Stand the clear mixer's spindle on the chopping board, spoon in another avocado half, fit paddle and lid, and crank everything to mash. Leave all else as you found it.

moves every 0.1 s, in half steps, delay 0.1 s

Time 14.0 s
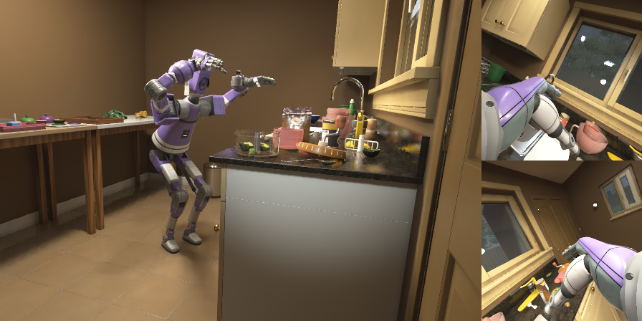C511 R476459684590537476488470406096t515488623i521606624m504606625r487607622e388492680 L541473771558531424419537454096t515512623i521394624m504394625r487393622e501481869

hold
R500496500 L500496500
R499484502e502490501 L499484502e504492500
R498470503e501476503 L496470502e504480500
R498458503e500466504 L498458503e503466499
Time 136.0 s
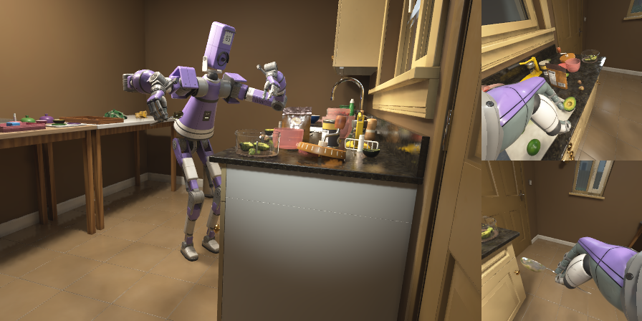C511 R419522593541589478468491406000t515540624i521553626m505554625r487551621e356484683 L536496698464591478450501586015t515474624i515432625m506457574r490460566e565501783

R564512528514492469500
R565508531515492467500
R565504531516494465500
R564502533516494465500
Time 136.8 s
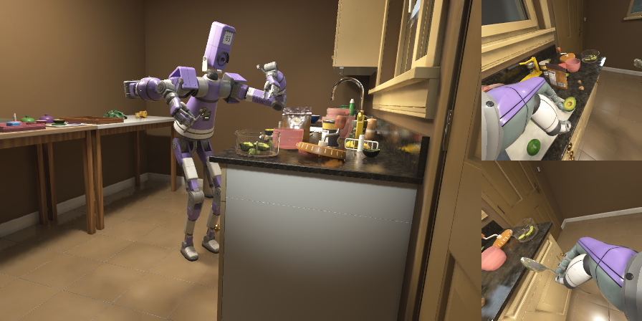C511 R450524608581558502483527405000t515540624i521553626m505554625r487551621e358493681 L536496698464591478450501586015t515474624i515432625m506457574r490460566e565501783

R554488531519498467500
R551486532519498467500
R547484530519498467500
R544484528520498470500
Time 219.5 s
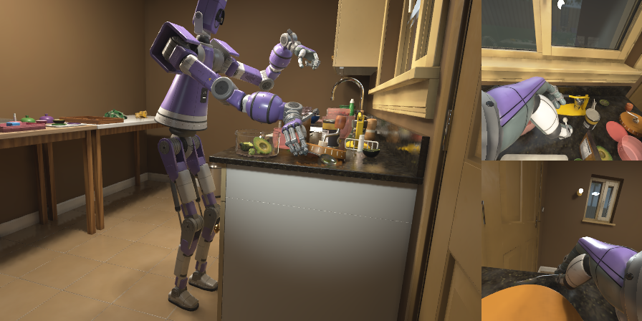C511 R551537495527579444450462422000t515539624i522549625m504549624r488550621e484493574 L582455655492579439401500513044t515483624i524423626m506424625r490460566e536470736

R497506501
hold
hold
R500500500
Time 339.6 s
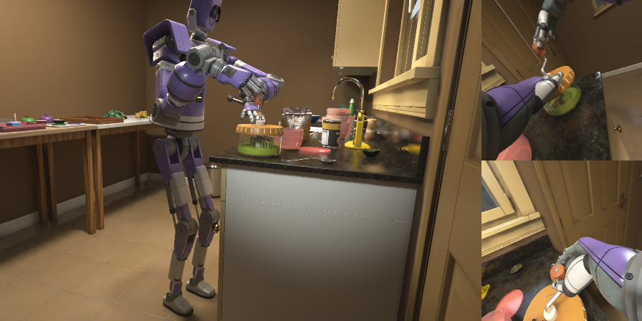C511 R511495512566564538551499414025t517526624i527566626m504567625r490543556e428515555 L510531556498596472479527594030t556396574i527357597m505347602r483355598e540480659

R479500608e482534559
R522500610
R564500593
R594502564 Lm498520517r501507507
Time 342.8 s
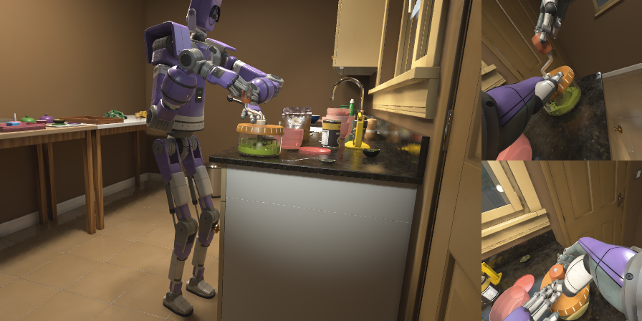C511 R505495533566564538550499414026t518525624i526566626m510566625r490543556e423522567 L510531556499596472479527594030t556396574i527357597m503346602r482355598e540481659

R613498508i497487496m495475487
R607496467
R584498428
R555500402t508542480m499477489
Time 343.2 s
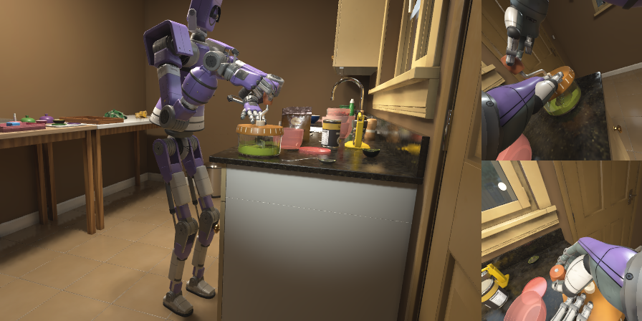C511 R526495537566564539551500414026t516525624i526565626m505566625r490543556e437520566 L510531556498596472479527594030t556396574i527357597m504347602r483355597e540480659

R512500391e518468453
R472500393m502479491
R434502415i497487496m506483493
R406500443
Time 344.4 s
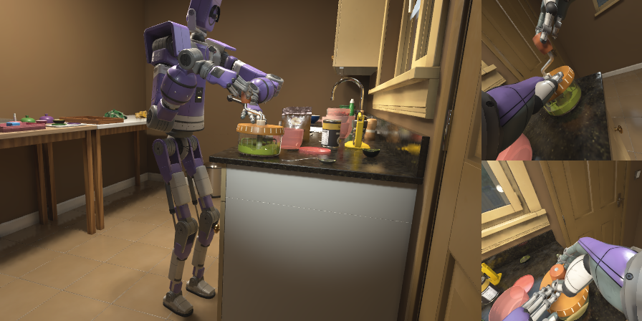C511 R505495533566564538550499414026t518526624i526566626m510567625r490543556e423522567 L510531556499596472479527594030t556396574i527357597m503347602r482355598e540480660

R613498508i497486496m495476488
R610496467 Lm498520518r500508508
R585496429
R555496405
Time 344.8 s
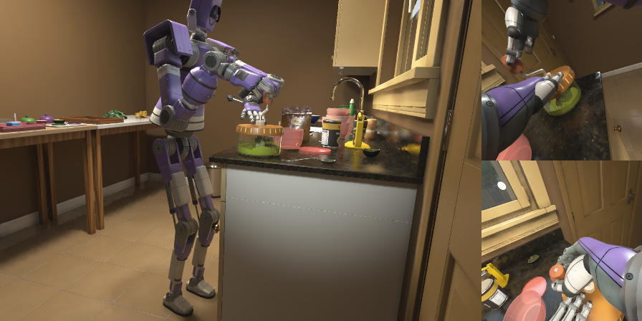C511 R526496537566565539551500414026t518525624i526566626m510566625r490543556e437520566 L510531556498596472479527594030t556396574i527357597m505346601r483355597e540480659

R514496392
R474496394
R434496415t506542480m495475487
R406496443
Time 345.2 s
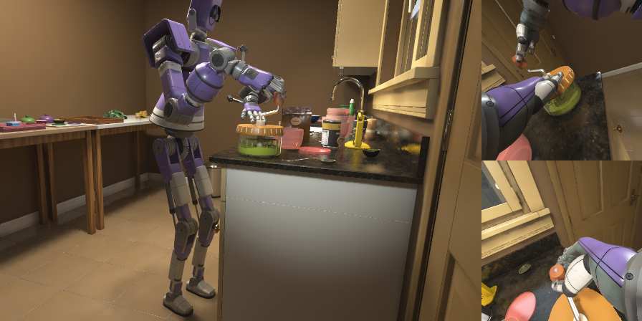C511 R530496517565564540551501414026t517525624i526566626m510566625r490543556e441513556 L510531556498596472479527594030t556396574i527357597m505346602r483355597e540480659

R393498489e431518506
R396500527m503480491e433530528
R420500566m505482492 Lm498521518r499508508
R449500595
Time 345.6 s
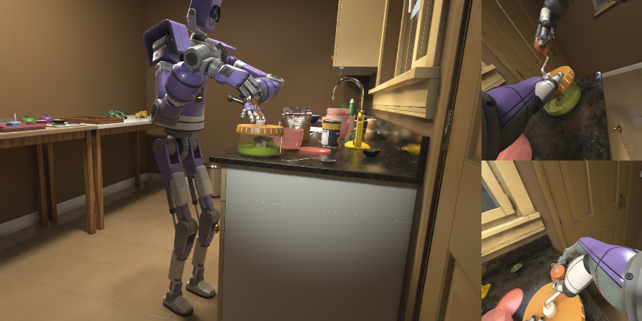C511 R509495513567564538551499414025t516525624i525566626m500565624r490543556e427516556 L510531556498596472479527594030t556396574i527357597m504346602r483355597e540480659

R491500611t506541481i497485495m502479490
R533500610
R574500583 Lr500507508
R601500552
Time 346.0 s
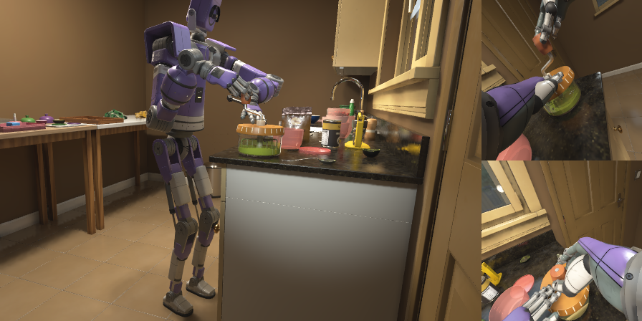C511 R505495533566564538550499414025t517526624i525566626m503566624r490543556e423522567 L510531556499596472479527594030t556396574i527357597m504346602r482355597e540480659

R613500508
R608498466 Lr500507507
R586498428 Lm498521517r500508508
R552498403t505541480
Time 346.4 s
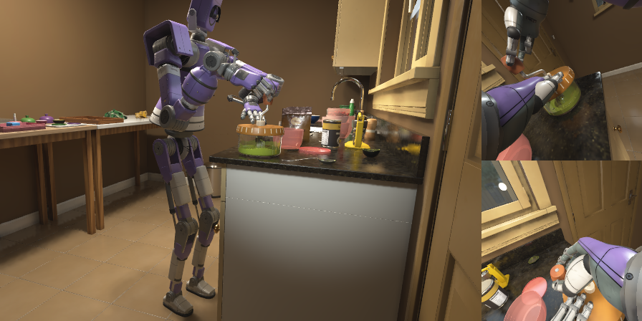C511 R526495537566564539551499414025t517526624i525566626m502566624r490543556e437520566 L510531556498596472479527594030t556396574i527357597m504346602r482355598e540480659

R510498392
R472500393 Lr500507507
R434500420e463490472 Lm498521518
R414500450
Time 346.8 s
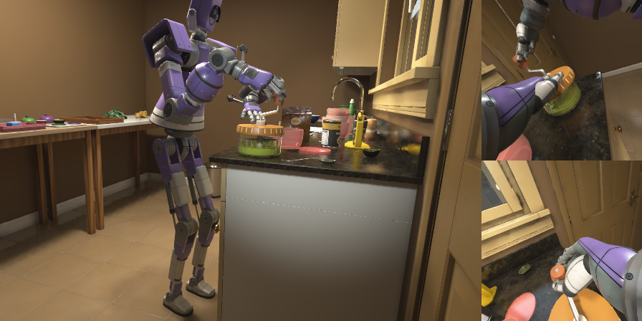C511 R530495517566564539551500414025t516526624i525566626m502566624r490543556e440513555 L510531556499596472479527594030t556396574i527357597m504347602r483355598e540480659

R440500476
R476500493
Lm498521518
hold
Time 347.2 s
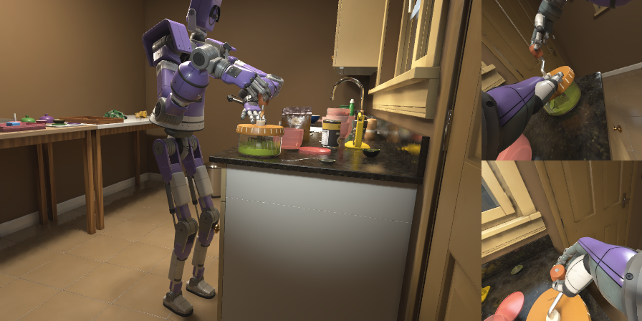C511 R518495510566564539551499414025t516526624i525566626m502566624r490543556e433514554 L510531556499596472479527594030t556396574i527357597m504346601r483355597e540480659

Rt504540481i497484495
R488498500 Lr499507508
R450500515
R419500536 Lr499508508
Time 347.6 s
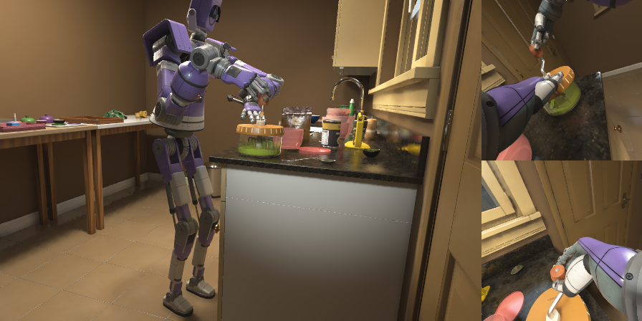C511 R517495511566564539551499414025t516526624i526566626m502566624r490543556e433514554 L510531556498596472479527594030t556396574i527357597m504346601r483355597e540480659

R425500572
R457500598
R502502608
R543502604e524522546 Lr500507507
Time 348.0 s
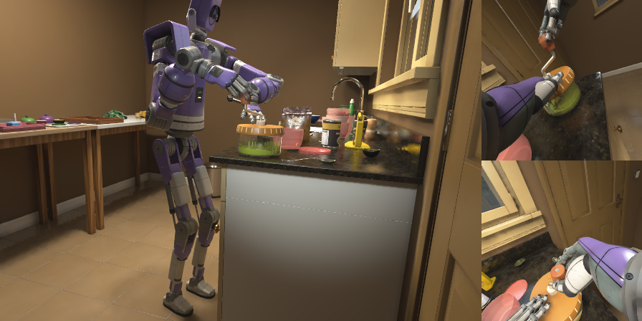C511 R503495523567564538550499414025t516526624i526566626m502566624r490543556e421520562 L510531556499596472479527594030t556396574i527357597m504347602r482355597e540480659

R581502580e557512529
R607500544 Lm499521519
R615500498
R606500458i496483494m503478490
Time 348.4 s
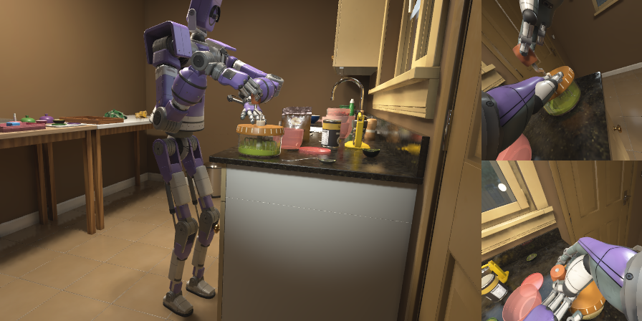C511 R516495540566564539551500414025t516526624i526566626m502566624r490543556e430522569 L510531557498596472479527594030t556396574i527357597m504346601r482355597e540480659

R579500421 Lm498521519
R545500399 Lm498520518
R504500389 Lr499508508
R465500396
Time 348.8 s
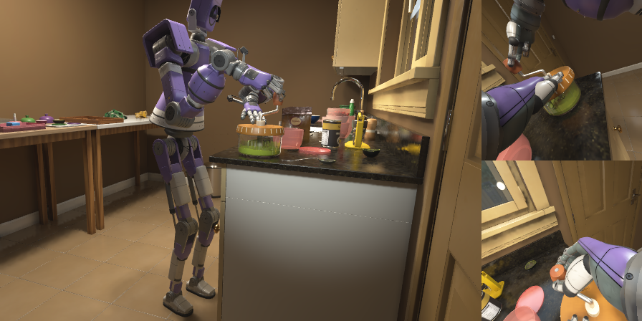C511 R532495527565564539551500414026t516526624i525566626m508567625r490543556e442516560 L510531556498596472479527594030t556396574i527357597m504346602r483355597e540480659

R429500419 Lm498520517
R404500453
R394500496
R402500538e432530532 Lm498521518
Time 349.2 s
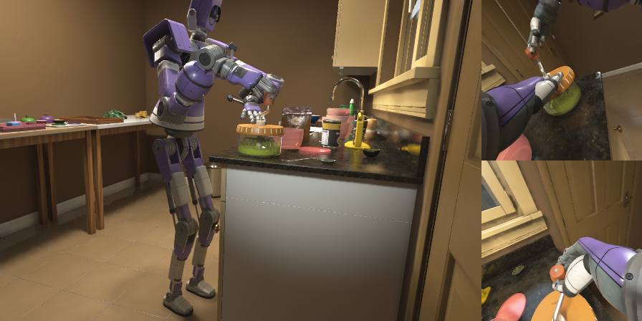C511 R519495510566564539551500414026t516526624i525566626m508567625r490543556e434513553 L510531556498596472479527594030t556396574i527357597m504346602r482355597e540480659

R423500576
R459500599
R504500609
R543500604 Lm499521518r500507508
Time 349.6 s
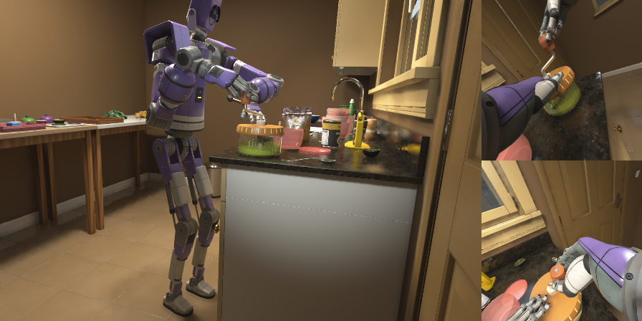C511 R503495523566564538550500414026t516526624i525566626m508567625r490543556e422520562 L510531556499596472479527594030t556396574i527357597m504347602r482355597e540480659

R581502580
R605500543
R612500498
R605500459 Lr500506507
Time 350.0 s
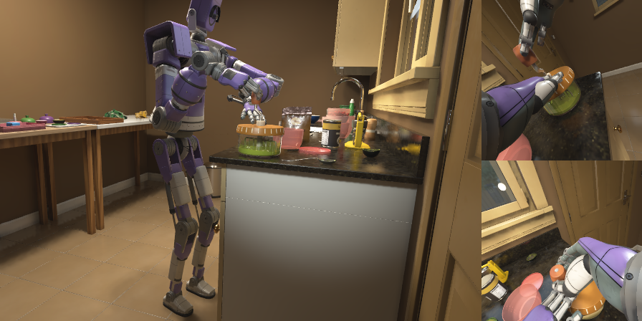C511 R516495540566564539551500414026t516525624i525566626m508566625r490543556e430522568 L510531556498596472479527594030t556396574i527357597m504346602r482355597e540480659

R580500422
R550500399
R502500393 Lr500507508
R463500400e485478461 Lm499521517r499507507
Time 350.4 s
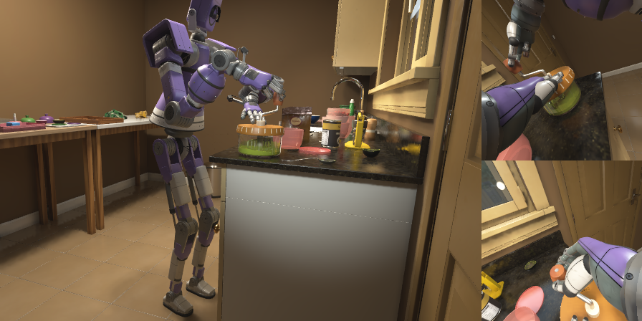C511 R532495526565565539551500414026t516525624i525566626m508567625r490543556e442515560 L510531556499596472479527594030t556396574i527357597m505347602r483355598e540480659

R428500421 Lr499508507
R403500452 Lm498521517r499507506
R395500497t505541481i496484495m497477489 Lr499506505
R400500537 Lm498521518r499507506
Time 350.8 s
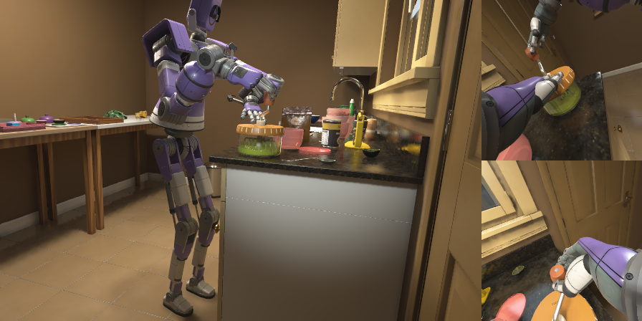C511 R519495510566564539551500414026t516525624i525566626m508567625r490543556e434513554 L510531556499596472479527594030t556396574i527357597m505347602r483355598e540480659

R425500577 Lm498522518r499508507
R460500600 Lr499506507
R502500612 Lm499522518r499505506
R543500601e525522545 Lr500506506
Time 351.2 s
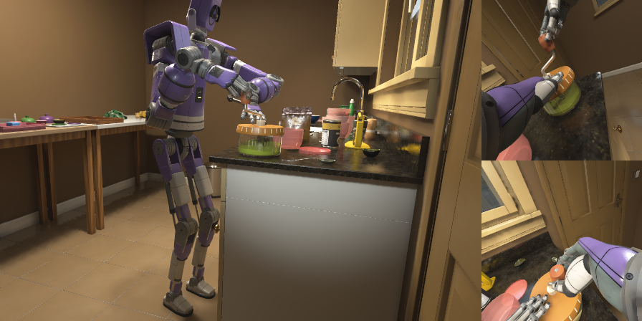C511 R503495523566564538550499414026t517525624i524566626m509567625r490543556e421520562 L510531556499596472479527594030t556396574i527357597m504347602r482356597e540480659

R580500572e557510526 Lr500507507
R593500543 Lm499522519
R563500516 Lr500508508
Lr500508509
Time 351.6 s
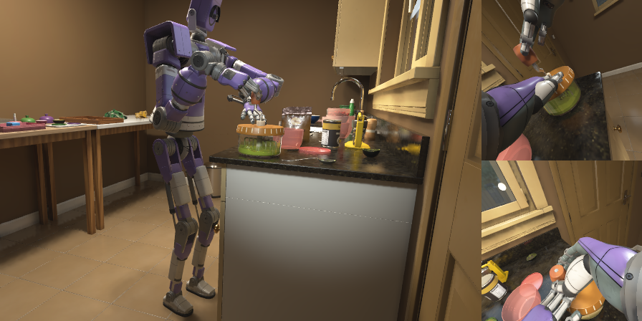C511 R515496540566564539551500414026t517525624i524566626m509566625r490543556e430522568 L510531556498596472479527594030t556396574i527357597m505347601r482355597e540480659

R503498499t505542480m496477488
hold
hold
R546500485 Lr500508508
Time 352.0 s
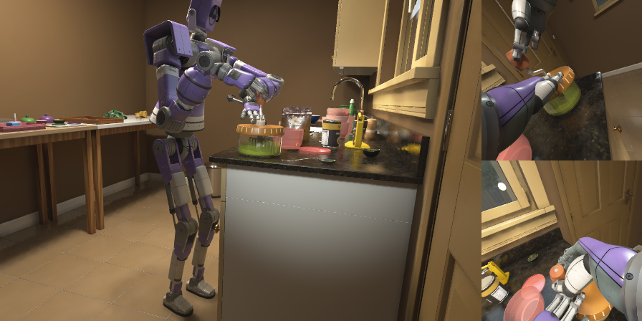C511 R518496540566564539551500414026t517525624i524566626m509566625r490543556e432522568 L510531556499596472479527594030t556396574i527357597m504347602r482355597e540480659

R585500466
R585498429
R556498403
R512500391 Lr499507507
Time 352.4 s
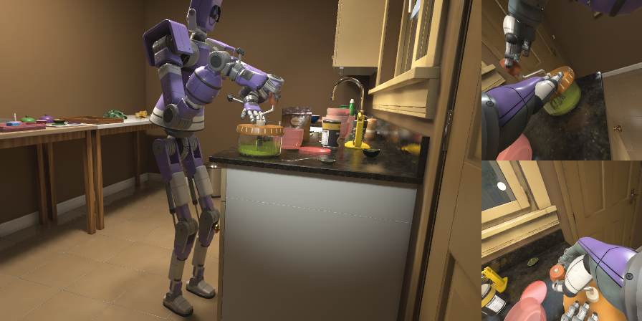C511 R530496533566564539551500414026t517525624i524566626m509566625r490543556e440518564 L510531556499596472479527594030t556396574i527357597m505347602r483355598e540480659

R473500396t506541481i498485495m496476488
R433500417
R404498442
R393498489
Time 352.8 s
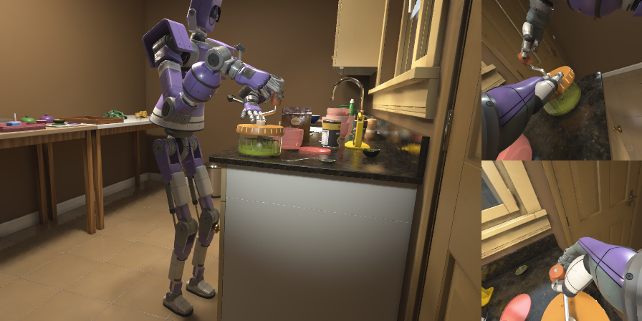C511 R526496513566564539551500414026t518525624i525566626m510566625r490543556e438513554 L510531556498596472479527594030t556396574i527357597m505347602r482355598e540480659

R395498529 Lm498521518
R417498570e441536546
R451500596
R494500610
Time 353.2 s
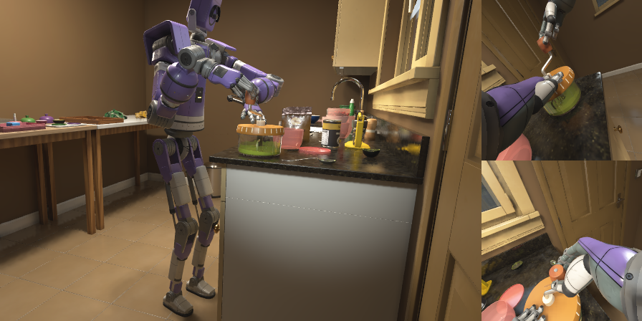C511 R505495517566564538550499414026t518525624i525566626m510566625r490543556e424518558 L510531556499596472479527594030t556396574i527357597m504347602r482355598e540481659

R534500608
R575500581i497486495m495476487
R600498551
R610500506i498487496m498477489 Lr500507507
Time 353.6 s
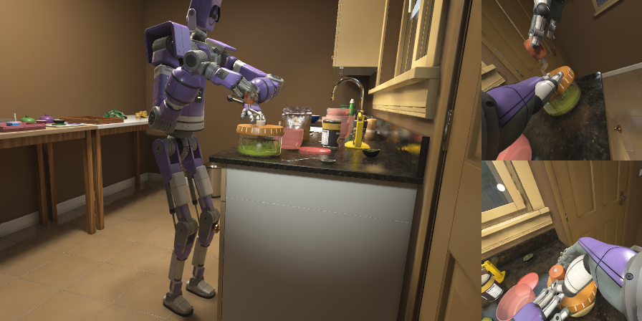C511 R510495538566564539551499414026t517524624i525565626m507566625r490543556e425523568 L510531556499596472479527594030t556396574i527357597m504347602r482355597e540480659

R609500468t506542480m506484494 Lm499521519
R586500428t505542480m504483493
R554498407t504541481i496485495m498476488
R510498395 Lm499520517
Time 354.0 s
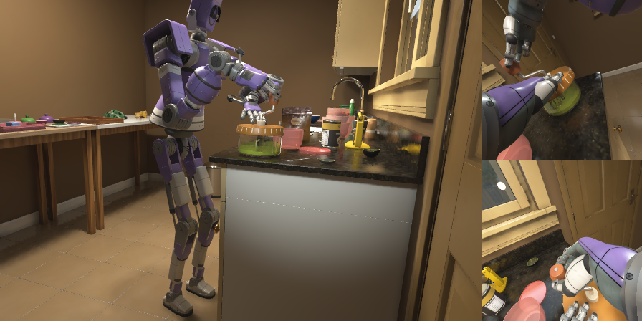C511 R530496533566565539551500414026t517526623i526567626m506567625r490543556e440518563 L510531556499596472479527594030t556396574i527357597m504346602r482355597e540480659

R477498401
R474498434 Lm499520517
R486496473 Lm499521518
Rt504541481m495475487
